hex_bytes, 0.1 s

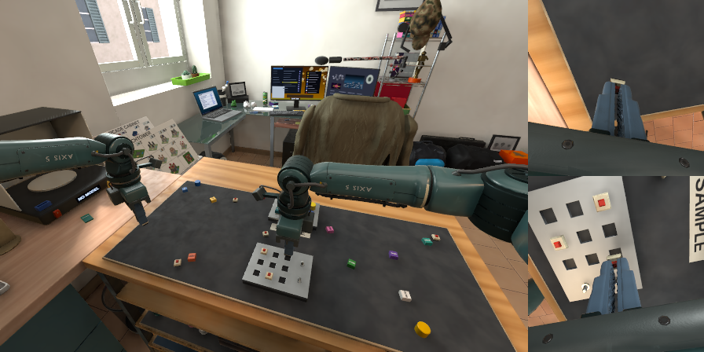R 62 427 349, 0 100 0, 30 0 96, 5. L -336 413 439, -1 100 -1, 73 0 -68, 5. Base. Camera 496, 0 53 85, 100 0 0

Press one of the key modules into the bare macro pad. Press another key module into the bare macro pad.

7F9800835800800800FFF800800800800800800FFF800800800
